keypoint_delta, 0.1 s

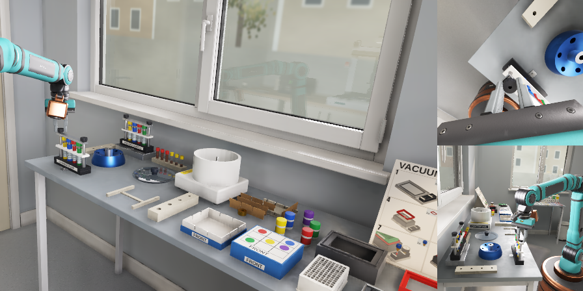R -620 384 1440, 0 100 0, 93 0 38, 24. Camera 533, 3 26 97, 99 -10 0

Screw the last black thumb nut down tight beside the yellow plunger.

R501500500500501477498501521
